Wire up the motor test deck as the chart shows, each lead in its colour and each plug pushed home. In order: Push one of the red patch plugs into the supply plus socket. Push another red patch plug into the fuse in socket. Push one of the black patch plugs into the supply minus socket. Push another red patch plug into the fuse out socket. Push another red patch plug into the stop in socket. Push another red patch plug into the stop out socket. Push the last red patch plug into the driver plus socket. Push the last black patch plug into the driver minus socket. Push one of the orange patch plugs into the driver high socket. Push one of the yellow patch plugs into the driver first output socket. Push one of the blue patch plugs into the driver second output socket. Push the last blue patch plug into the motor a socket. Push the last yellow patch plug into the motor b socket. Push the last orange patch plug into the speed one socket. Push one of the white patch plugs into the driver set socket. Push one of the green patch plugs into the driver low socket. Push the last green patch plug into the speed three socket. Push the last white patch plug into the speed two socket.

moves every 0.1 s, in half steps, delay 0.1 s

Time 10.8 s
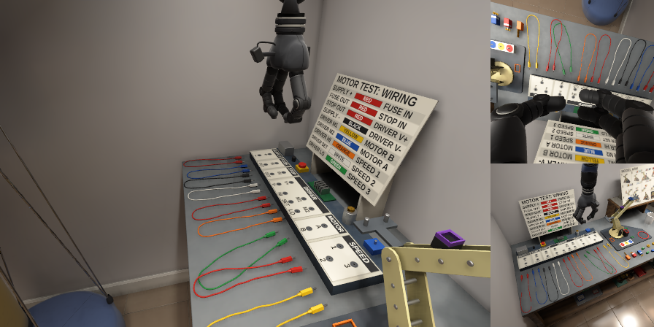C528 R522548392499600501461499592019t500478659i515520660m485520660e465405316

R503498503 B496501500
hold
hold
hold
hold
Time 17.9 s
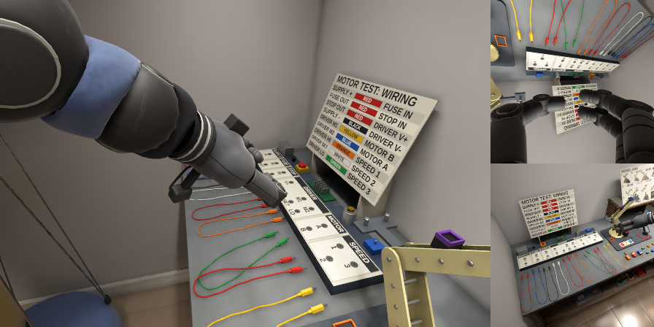C528 R507556345547561564441467574019t500478659i515520660m485520660e390476217

R479544529508508521500e508550516
R479542536508508521500e509550518
R477542541507506519500e512550521
R476540544507504519500e515546522
R476538548508504521500e518548525
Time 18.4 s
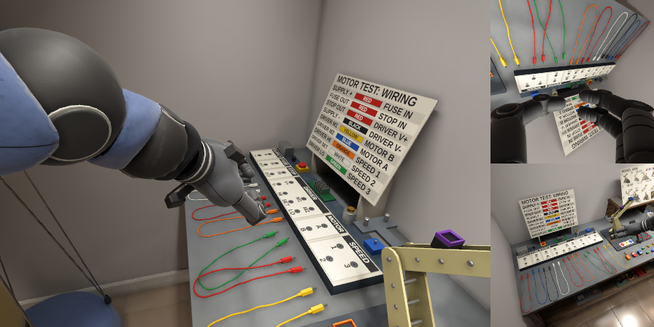C528 R501570353539564566455451575019t500478659i515520660m485520660e392489222

R477534552505504519500e521544526
R477532556505502519500e524544529
R475532559505502519500e527540530
R475530559505502519500e527538532
R475528563505502518500e528538534
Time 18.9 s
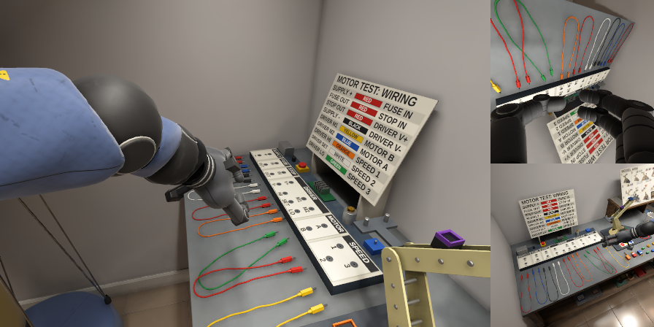C528 R495580367530567569468440573019t500478659i515520660m485520660e397501229

R474526566503500518500e533536536
R474522566503498518500e536532538
R474518566503498518500e537528539
R473518568500498517500e537526541
R473516568499498515500e540524542
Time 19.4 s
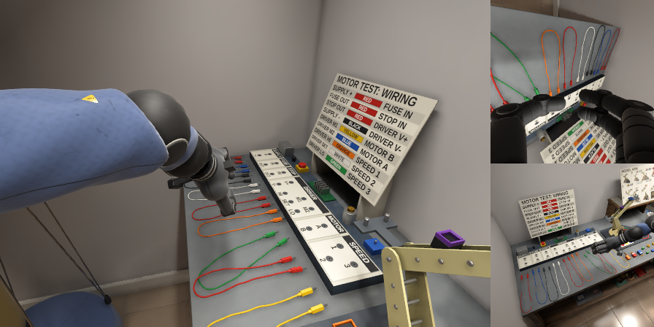C528 R488587384518568571478433571019t500478659i515520660m485520660e406510239

R474512566499498515500e540520542
R472510567499498515500e543518544
R474508566497496514500e543514545
R472508567497496514500e544514547
R475504563497496514500e544508547
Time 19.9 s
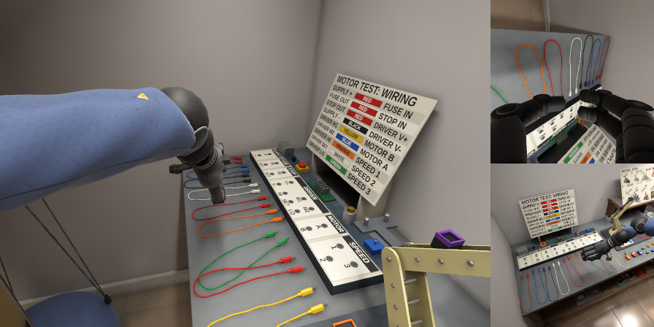C528 R481592401507571570486431571019t500478659i515520660m485520660e416515250

R472504560496496512500e544506547
R474502559494494511500e547502550
R473502558494494511500e545500549
R476500554494496511500e544498547
R474500551491496510500e544494547
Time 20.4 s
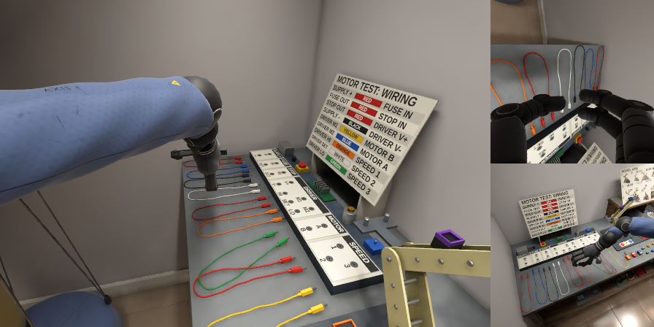C528 R474593417496574567491433573019t500478659i515520660m485520660e427517263

R476498548491496510500e545492549
R477496545490496508500e542488548
R477498545490494508500e543488550
R480496542490494506500e542484548
R482494537490496506500e540482549
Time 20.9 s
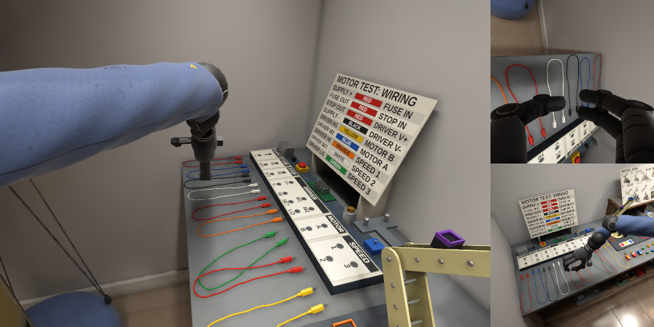C528 R468594429488578561493438578019t500478659i515520660m485520660e438515276

R483494534489496504500e540478547
R484494532489496504500e540476547
R486494529488496502500e538476548
R489492526488496502500e535476546
R488492524485496501500e535474546
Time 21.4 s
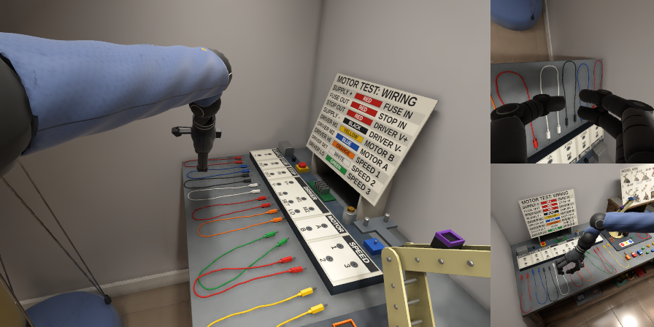C528 R464594437483583553493445583019t500478659i515520660m485520660e448509288

R491494521485498501500e534472545
R490492519487498501500e532470543
R493492516487498501500e528470540
R495490515487498499500e529468542
R498490511487498499500e527470541
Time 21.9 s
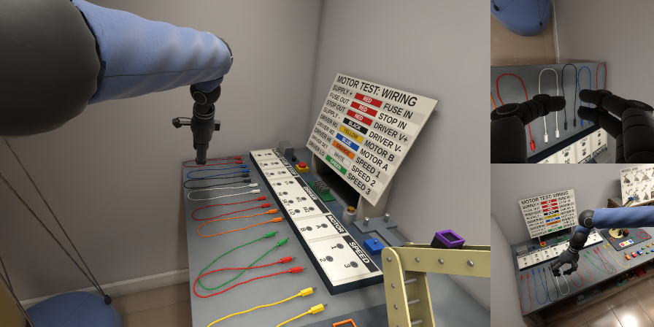C528 R462593442481588543491455589019t500478659i515520660m485520660e456502300

R498490511486498497500e526468539
R498490511488498496500e524466540
R500490511488498496500e523466538
R500490511488496496500e521466539
R499490509490496495500e520466535
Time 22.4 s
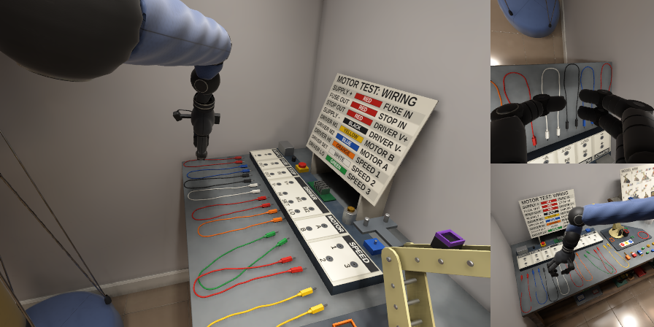C528 R462591444482593533489465593019t500478659i515520660m485520660e462494310

R500486511490496495500e518468536
R500488511490496495500e518470540
R499488509490496495500e516468537
R499488509491496493500e516466535
R501488508491496493500e513470534
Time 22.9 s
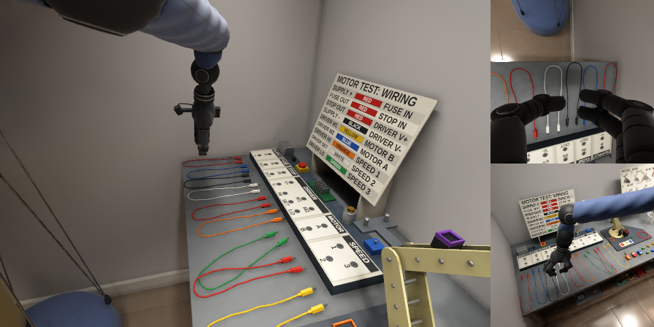C528 R463589446485596525485473595019t500478659i515520660m485520660e467485320

R502488506492498495500e512472530
R502486506492498495500e512470530
R503490503492496495500e510472532
R504488505492496495500e509472529
R503488503493498494500e507474525
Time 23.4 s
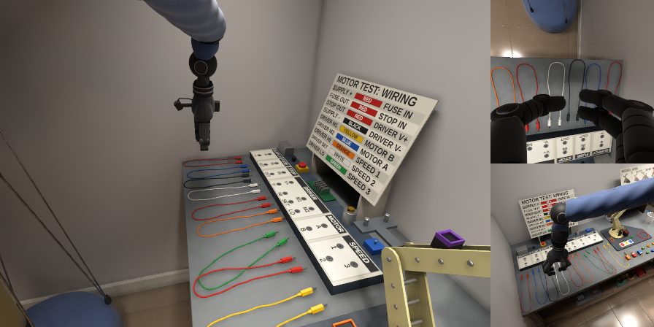C528 R464587447489598518481480596019t500478659i515520660m485520660e470477328

R505488502493498494500e507476523
R504488500493498494500e506476521
R505488502493498494500e506478526
R505490502493498494500e505480524
R504490500494498496500e504480522
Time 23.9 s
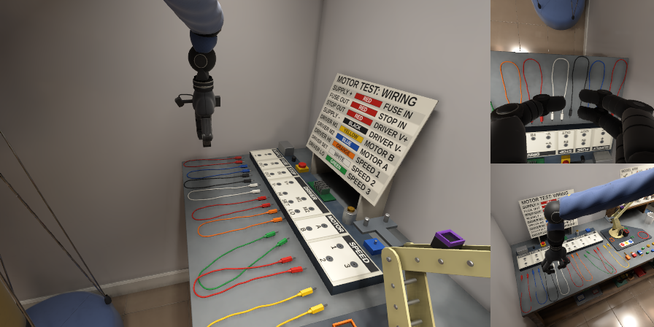C528 R466584448494599511477488597019t500478659i515520660m485520660e472470334

R504490500494498496500e503482514
R502490499494500496500e503486518
R503490501496500495500e502486512
R503490501497498497500e502488510
R502492499497498497500e502488510
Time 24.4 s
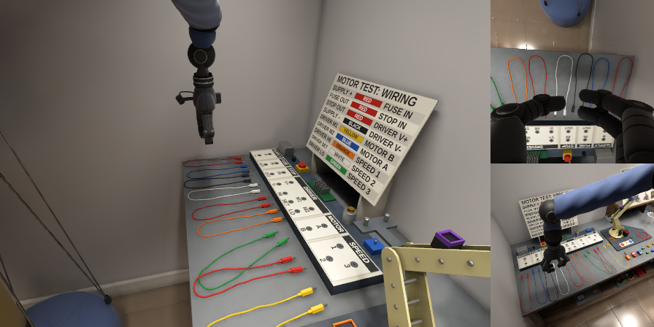C528 R468583447498600507476493597019t500478659i515520660m485520660e473465339

R502494499497500497500e502488510
R503494501497500497500
R501494502
R500494500
R500494500499500498500
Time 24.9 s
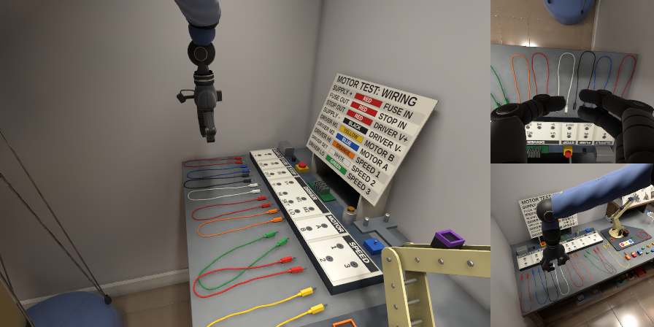C528 R469582447500600504475496597019t500478659i515520660m485520660e473462341

hold
hold
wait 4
R496500501
hold
hold
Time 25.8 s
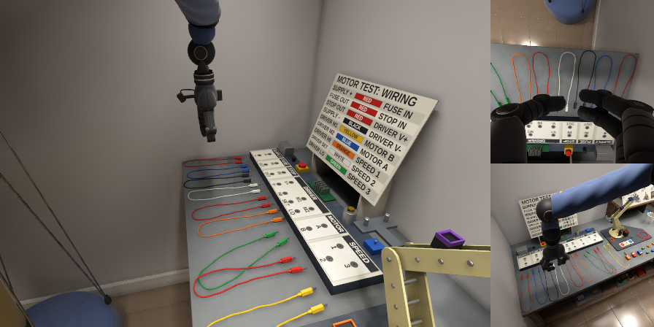C528 R470581447501600504475496597019t500478659i515520660m485520660e473462341

R498496501
R499494503
R505486519
R513482540498502501500e503466546
R527502569498504501500e501468581
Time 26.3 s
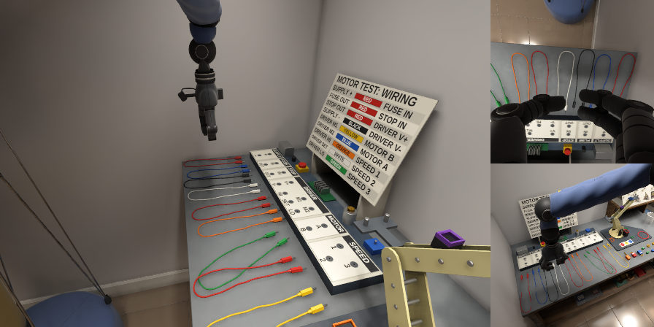C528 R471580449501600504475496597019t500478659i515520660m485520660e473461342

R538526593499504498500e496498600
R540550603499504498500e489532609
R541560602e483546605
R541568596502502499500e478552605
R540570592501504497500
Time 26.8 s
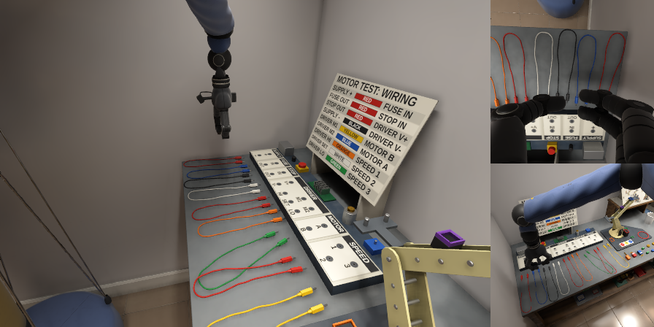C528 R481591473500600503478497598019t500478659i515520660m485520660e471462368

R537572591
R534578588501502497500
R533582580503504497500
R528584573
R519576550
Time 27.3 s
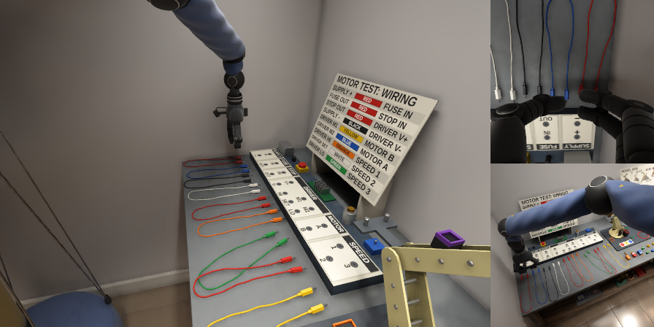C528 R490611496500600503481497598019t500478659i515520660m485520660e460476396

R510558531500502496500
R504534511
hold
hold
hold
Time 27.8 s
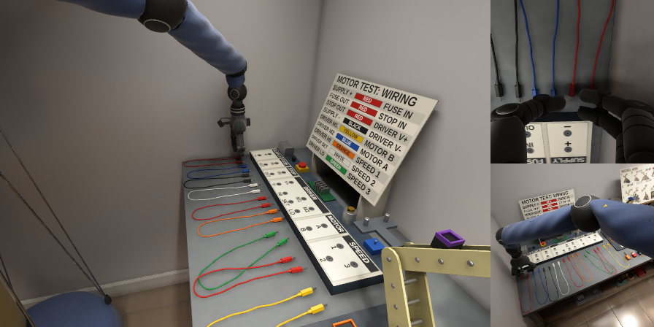C528 R492622502501600503482497598019t500478659i515520660m485520660e452486409

R489512498502504499500
R480526499502510499500e491522505
R478538498500510500500e483530513
R483540500500508500500e480532514
R489538498e480532514
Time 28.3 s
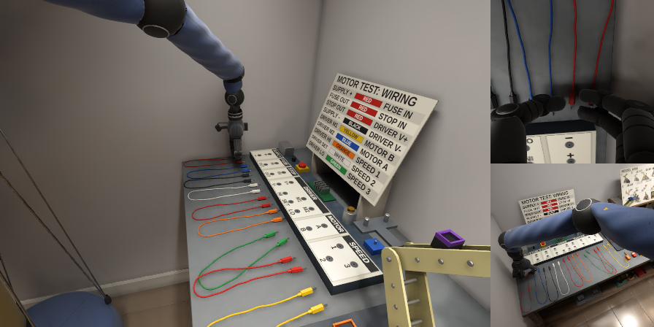C528 R489628501501600504488497599019t500478659i515520660m485520660e451489408

R496528500
R497522499
R496520500
hold
Rt500505500i500496501m500498502
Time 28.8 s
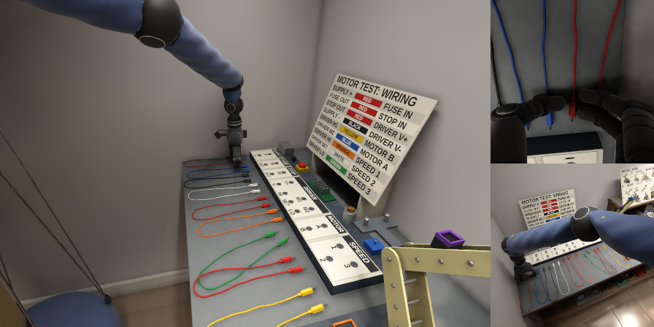C528 R489634501501600504489496599018t500478659i515520660m485519659e448494410

Rt500506500m500497502
Ri500495500m500497501
R497504499t500504500i500495500m500496501
Rt500503500i500495500m500496500
Rt500503500i500495500m500496500
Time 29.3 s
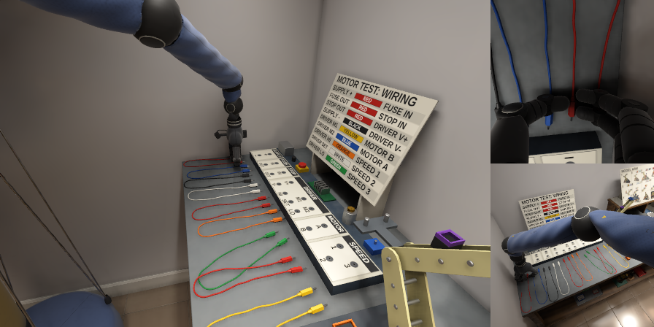C528 R489634502502600505489495599008t500484659i515514660m485517660e449495410

Rt500504500i500495500m500495500
Rt500504500i500495500
Rt500501500i500495500
Rt500499499i500494499m500501500
Rt500502498i500498498m500498499
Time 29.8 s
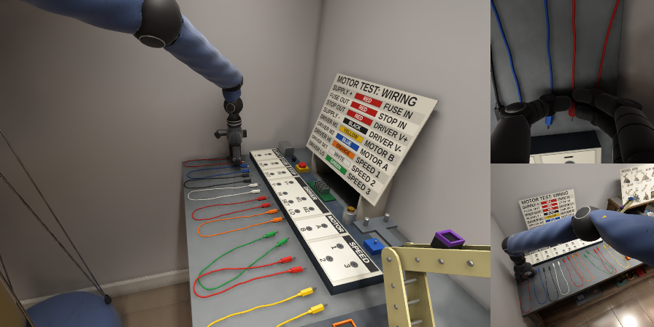C528 R489634502502600505489495599002t500487660i515510661m485515660e449494409

Rt500504497i500497497m500497498
Ri500498498m500496499
hold
Rt500504498
Rt500505498i500496498m500495499
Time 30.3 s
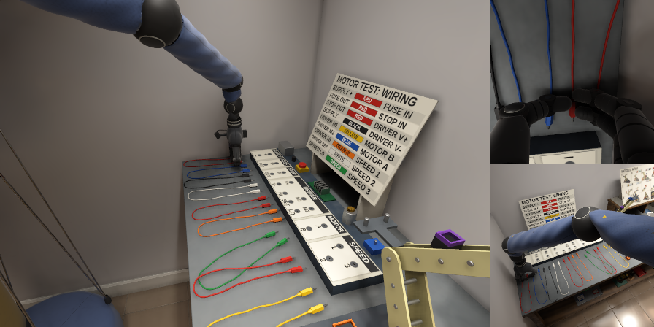C528 R489634502502600505489495599002t500487658i515509661m485516660e449494409

hold
R497506497t500506497i500495497
R497510497m500494498
R499512496i500494497
R498512494t500507496i500494496
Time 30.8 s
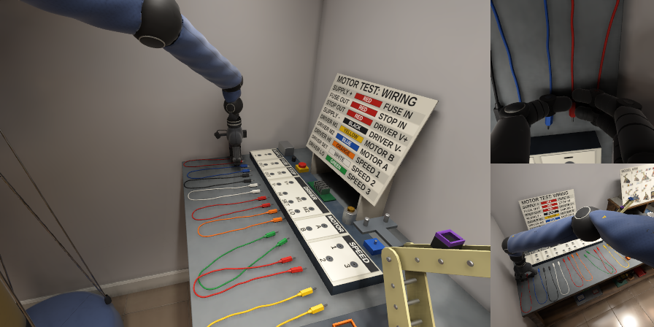C528 R489634502502600506489495599002t500488659i515509661m485515660e449495409

R498510494m500493498
R498498494
R495480493
R483452489497502499500t500508495i500492496m500492497
R468424484501502497500
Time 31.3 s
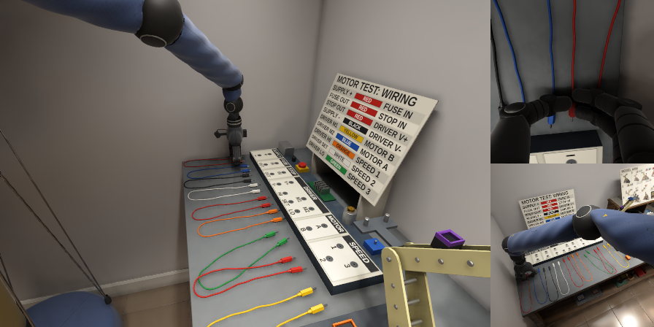C528 R489632501502600505489495599001t500488659i515509661m485514660e450494408

R454414475507500495500t500509494i500491495m500492496e552448418
R448412471512500493500e553448398
R443412468517502494500t500510494m500491496e547458394
R438404466518506495500e540464388
R433398466521506498500t500511493i500490494m500491495e535462386
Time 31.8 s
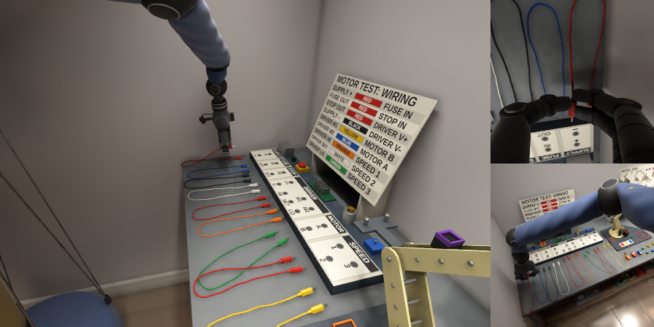C528 R479613495508599513490488599001t500488659i515509661m485514660e464481385

R430396463522506500500e529466386
R429396461520508501500t500512492i500489493m500490494e522466395
R429394461520510503500e516470397
R430394463521510505500t500513492i500488493m500489494e512472397
R432396462522512507500e506480399
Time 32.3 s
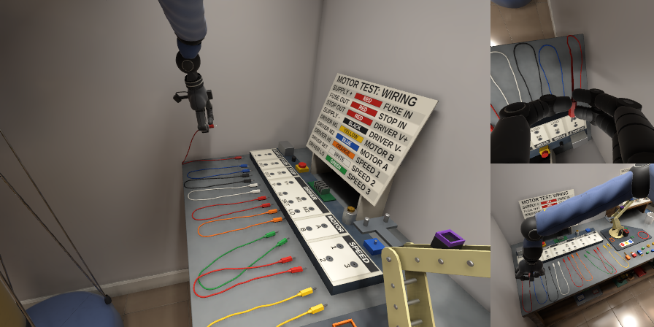C528 R460583484511594532498468595001t500488659i515509661m485514660e471471357

R432396462525514510500t500514491m500488494e501484392
R434394461526516511500e498486389
R437392460529520514500t500515490i500487492m500487493e491492383
R443390462533524519500e485504371
R457402467538530526500t500516489i500486491e474520366
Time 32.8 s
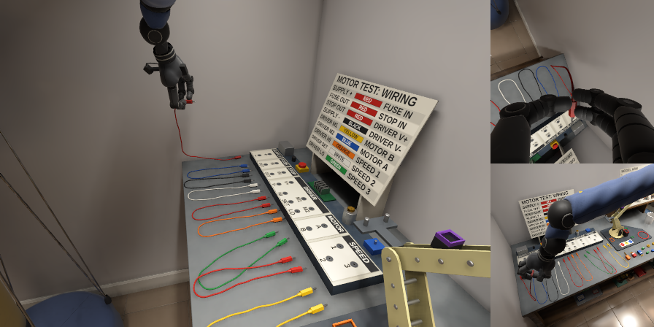C528 R446559474510586549513450585001t500488659i515509661m485514660e472466330

R480420476542534531500e465536364
R507450491543538535500i500485491m500486492e458558375
R534482506543538535500e453578394
R557514519542538535500e452594414
R577540528542540535500e450604438
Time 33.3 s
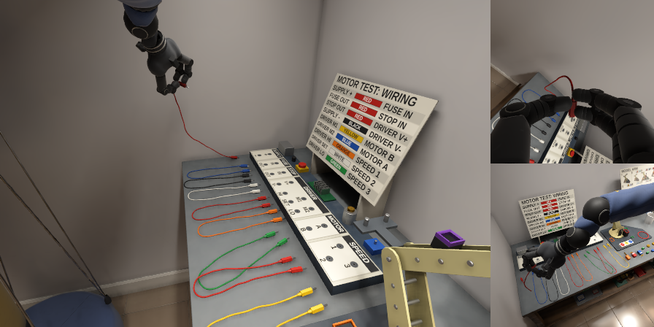C528 R446542470509566575556434551001t500488659i515509661m485514660e465475302

R590556534538540532500e454606460
R595570536538538531500e458604480
R594574537535534525500
R594580539533532524500
R592580539530530523500
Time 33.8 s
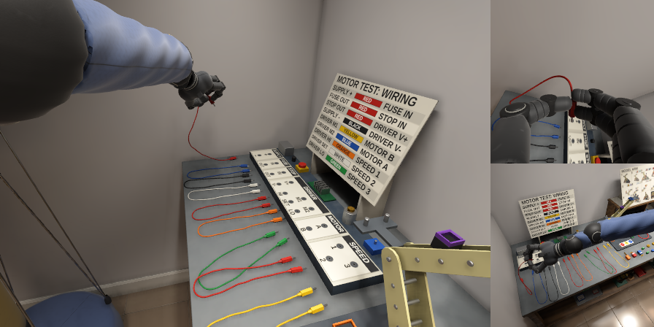C528 R469558480519545587583446510000t500488659i515507660m485514660e456499296

R590582540529530521500e466596541
R590584538531530518500e467592549
R588584539530532516500e465594559
R586586540530532516500e458600570
R583584539530532516500e454600580
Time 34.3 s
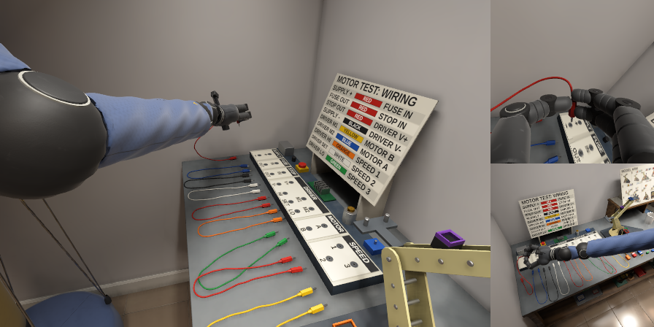C528 R494579491534529590591465477000t500488659i515507660m485514660e448523307

R583586539532532517500e447600591
R582588539534534517500e438602607
R576584537535536514500e433598620
R566580532535536514500e434586628
R556572528535536512500e433572633
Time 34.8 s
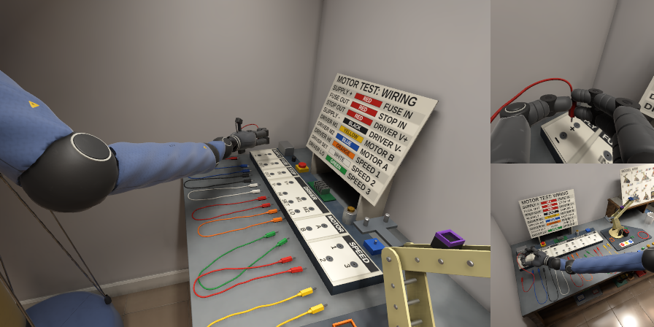C528 R514599500552512585585489449000t500488659i515507660m485514660e434547331

R542562520522526507500
R527554515510514503500
R519530505
R505510502502504499500
R498498501t500516490i500488493m500487493
